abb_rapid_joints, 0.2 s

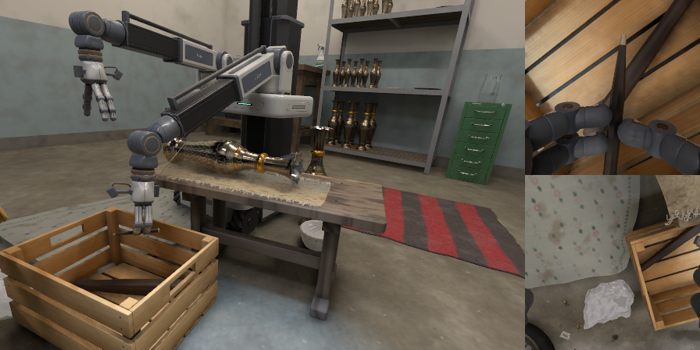R joints -13 93 214 0 -93 -77, 667 -23 504, 0 0 -100, 0 100 0, 126, tips 0 -75 146, 12 74 147, -12 74 147. L joints 5 66 249 -4 -56 64, 701 238 209, 17 7 -98, -38 -92 -13, 5, tips 0 13 129, 12 -9 131, -12 -10 130. Torso joints 212. Camera 1040 886 593, -77 -57 -29, -60 80 6
T_ROB_R: MoveAbsJ [-13.4,92.6,214.5,0.0,-92.6,-76.6], vmax, fine, tool0;
T_ROB_R: g_MoveTo 126.1;
T_ROB_R: Set_thumb [0.0,-74.9,145.6];
T_ROB_R: Set_index [11.5,73.6,146.7];
T_ROB_R: Set_middle [-11.5,73.6,146.7];
T_ROB_L: MoveAbsJ [4.7,66.1,249.1,-3.9,-56.2,64.3], vmax, fine, tool0;
T_ROB_L: g_MoveTo 4.7;
T_ROB_L: Set_thumb [0.0,12.6,129.4];
T_ROB_L: Set_index [11.5,-8.7,130.6];
T_ROB_L: Set_middle [-11.5,-9.8,130.2];
Set_torso [211.7];

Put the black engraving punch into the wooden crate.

T_ROB_L: MoveAbsJ [4.8,62.6,263.9,-4.0,-51.7,66.7], vmax, fine, tool0;
T_ROB_L: g_MoveTo 0.0;
T_ROB_L: Set_thumb [0.0,10.1,127.7];
T_ROB_L: Set_index [11.5,-5.7,128.7];
T_ROB_L: Set_middle [-11.5,-8.1,129.2];
